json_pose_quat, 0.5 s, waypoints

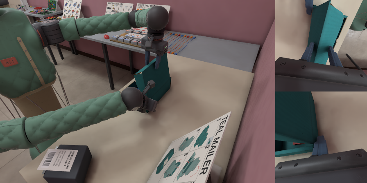R 818 341 52, -12 71 -70, 99 17 0, 0. L 747 422 209, -12 -3 -99, -98 -16 12, 42. Base. Camera 1189 -94 586, -57 53 -62, 71 70 -6
{"right": {"position": [0.818, 0.341, 0.052], "rotation": [0.297, -0.593, -0.705, -0.252], "gripper": 0.000}, "left": {"position": [0.747, 0.422, 0.209], "rotation": [0.047, 0.762, -0.645, -0.036], "gripper": 0.042}, "base": [0.000, 0.000, 0.000]}

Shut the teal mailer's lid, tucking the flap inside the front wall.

{"left": {"position": [0.714, 0.416, 0.174], "rotation": [0.048, 0.765, -0.641, -0.039], "gripper": 0.055}}
